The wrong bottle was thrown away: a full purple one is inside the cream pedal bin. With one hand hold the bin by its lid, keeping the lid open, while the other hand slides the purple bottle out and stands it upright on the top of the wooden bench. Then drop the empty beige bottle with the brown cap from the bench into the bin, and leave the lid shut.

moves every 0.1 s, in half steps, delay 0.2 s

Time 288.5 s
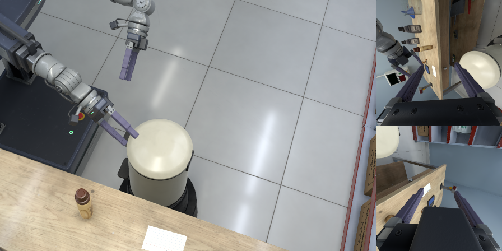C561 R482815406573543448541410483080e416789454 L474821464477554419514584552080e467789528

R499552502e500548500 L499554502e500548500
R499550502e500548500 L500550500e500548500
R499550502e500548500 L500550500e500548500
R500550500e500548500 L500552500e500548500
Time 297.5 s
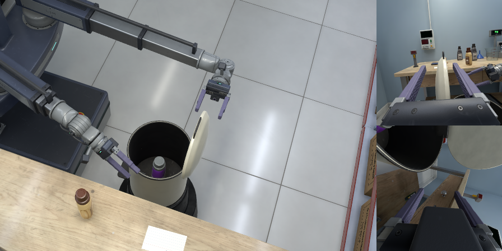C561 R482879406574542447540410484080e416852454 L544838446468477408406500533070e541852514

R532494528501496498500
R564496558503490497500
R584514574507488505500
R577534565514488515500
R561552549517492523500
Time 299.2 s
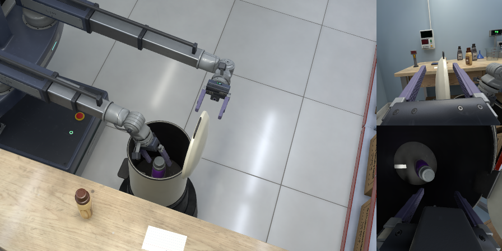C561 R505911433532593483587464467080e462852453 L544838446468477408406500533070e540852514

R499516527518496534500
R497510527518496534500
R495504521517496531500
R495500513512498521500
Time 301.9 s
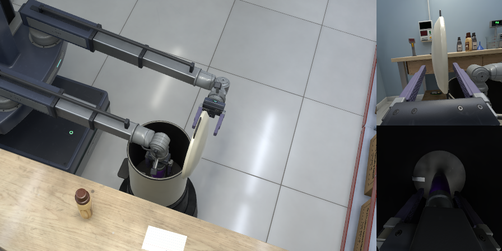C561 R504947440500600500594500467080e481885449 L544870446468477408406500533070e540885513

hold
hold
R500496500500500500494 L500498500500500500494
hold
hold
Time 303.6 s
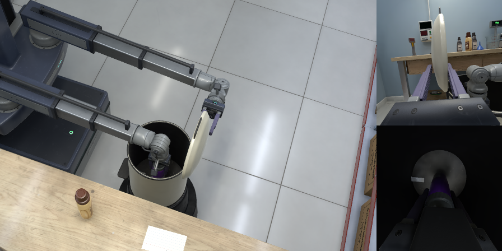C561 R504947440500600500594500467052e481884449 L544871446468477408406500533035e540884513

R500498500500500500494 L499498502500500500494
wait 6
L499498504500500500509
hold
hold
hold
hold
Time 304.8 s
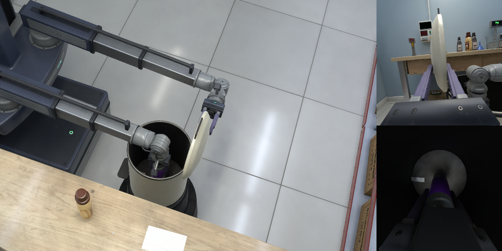C561 R504947440500600500594500467051e481884449 L544870446468477408406500533033e540884514

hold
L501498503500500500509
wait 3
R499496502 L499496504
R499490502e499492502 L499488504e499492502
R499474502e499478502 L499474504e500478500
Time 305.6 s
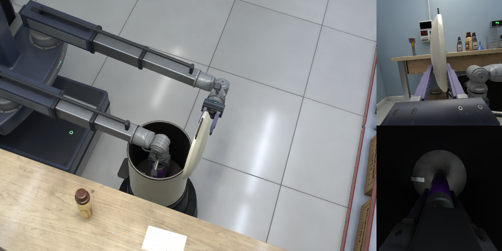C561 R504947440500600500594500467051e481884449 L544870446468477408405499533033e540884514

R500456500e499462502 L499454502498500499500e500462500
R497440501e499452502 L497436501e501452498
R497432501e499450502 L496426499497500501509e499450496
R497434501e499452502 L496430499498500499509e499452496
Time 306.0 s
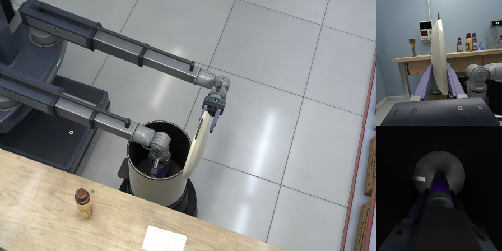C561 R504939440500600500594500467052e481878449 L544863447468478408405500533034e541878514

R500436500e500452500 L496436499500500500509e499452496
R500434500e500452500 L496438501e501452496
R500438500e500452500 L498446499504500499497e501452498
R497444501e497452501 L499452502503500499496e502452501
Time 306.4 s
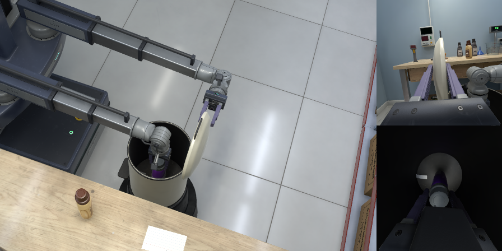C561 R505930440500600500594500467052e481868449 L544853446468475408405500533033e540868514

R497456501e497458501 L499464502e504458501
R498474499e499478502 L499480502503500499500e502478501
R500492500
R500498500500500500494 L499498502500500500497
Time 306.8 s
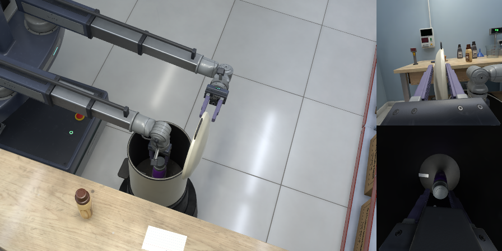C561 R504922440500600500594500467046e481860449 L544846446468477408405500533029e540860514

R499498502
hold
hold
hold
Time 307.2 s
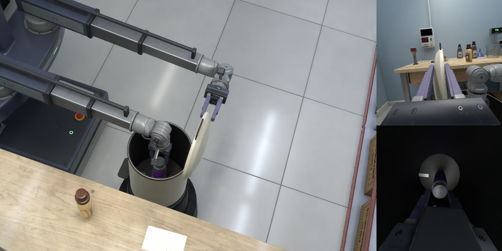C561 R504923440500600500594500467044e481860449 L544846446468477408405500533027e540860514

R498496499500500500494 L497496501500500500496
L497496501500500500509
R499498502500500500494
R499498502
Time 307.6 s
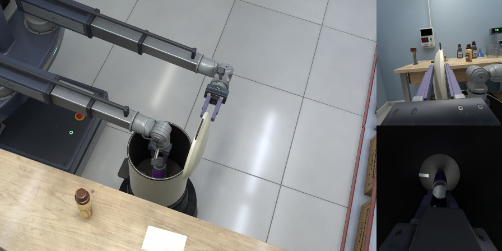C561 R504922440500600500594500467029e481860449 L544846446468477408405500533027e540860514

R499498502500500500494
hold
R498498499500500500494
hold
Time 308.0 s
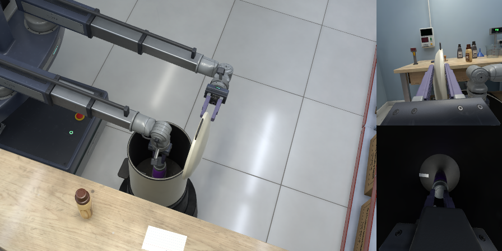C561 R504922440500600500594501467017e481860449 L544846446468477408405500533027e540860514

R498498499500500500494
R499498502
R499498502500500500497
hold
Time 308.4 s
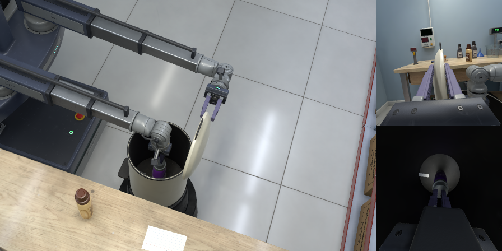C561 R504922440499600501594501467009e481860449 L544846446468477408405500533027e540860514

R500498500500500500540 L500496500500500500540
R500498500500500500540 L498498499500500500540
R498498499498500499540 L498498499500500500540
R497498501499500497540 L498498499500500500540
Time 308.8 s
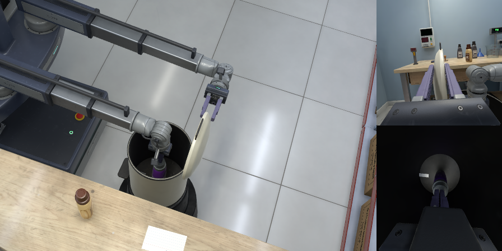C561 R505922440499600501594501467005e482860449 L544846446468477408405500532027e540860514

R499498502501500498540 L498498499500500500540
R499498502500500500540 L498498499500500500533
R500498500500500500540
R498498499500500500540
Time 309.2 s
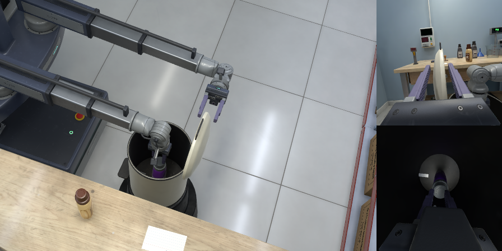C561 R504922440500600500594500467041e481860449 L544846446468477408405500533059e540860514

R498498499500500500535
hold
hold
hold
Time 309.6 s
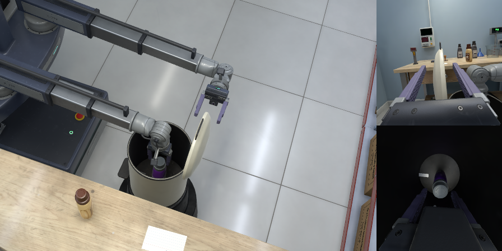C561 R504922440500600500594500467072e481860449 L544846446468477408405500533070e540860513

hold
hold
R499506502e500508500 L499504502e502508501
R499520502e500522500 L499518502e502522501
R500536500e500538500 L499536502e502538501
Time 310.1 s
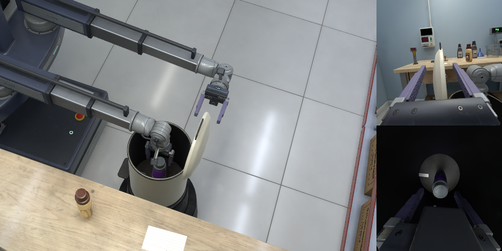C561 R504923440500600500594500467080e481860449 L544846446468477408405500533070e540860514

R500550500e501546498 L498550499e502546501
R498560499e500548500 L498560499e502548501
R497560501e500548500 L498558499e502548501
R499558502e500548500 L499550502e502548501
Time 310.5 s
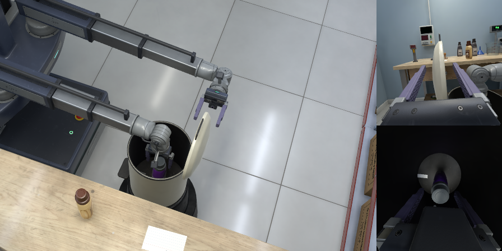C561 R504931440500600500594500467080e481869449 L544855446468478408405500533070e540869514

R500558500e500548500 L499548502496500501500e502548501
R500558500e501548498 L499548502e502548501
R498554499e501548498 L498546499e501548498
R499542502e500546500 L498536499e501546498
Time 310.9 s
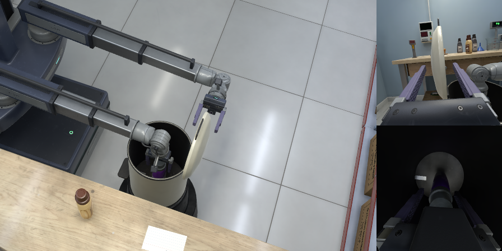C561 R504943440500600500594500467080e481879449 L544867446468478408405500533070e540879514

R499526502e500528500 L498520499e501528498
hold
hold
hold
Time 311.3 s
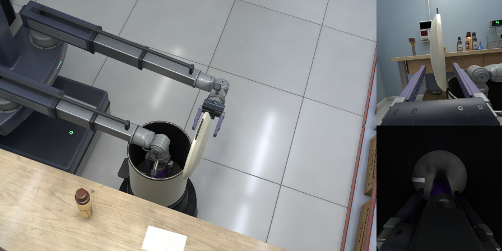C561 R504948440500600500594500467080e481885449 L544871446468477408405500533070e540885513

hold
R498496499500500500492 L499496502500500500492
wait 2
R500498500
L497498501500500500492
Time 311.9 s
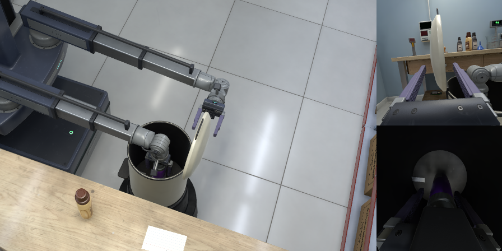C561 R504947440500600500594500467080e481884449 L544871446468477408405500533063e540884514

R500498500500500500492
L498498499500500500492
R499498502500500500492
L500498500500500500492
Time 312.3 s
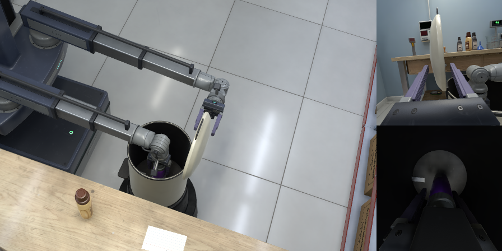C561 R504947440500600500594500467066e481884449 L544871446468477408405500533047e540884514

R499498502500500500492
L499496502500500500492
R498498499500500500492
L497498501500500500492
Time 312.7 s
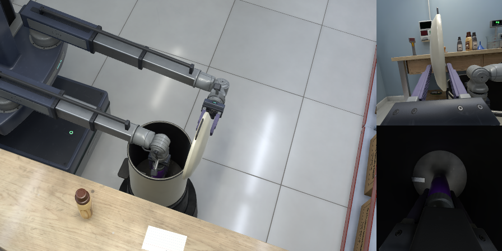C561 R504947440500600500594500467052e481884449 L544871446468477408405500532032e540884513

R498498499500500500492
R500498500 L497498501500500500492
hold
hold
L497498501500500500509
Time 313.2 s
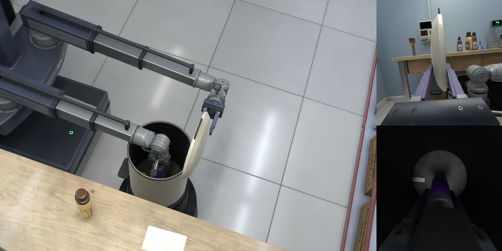C561 R504947440499600500594501467051e481884449 L544871446468477408405500533032e540884513

hold
hold
hold
L499498502500500500509
hold
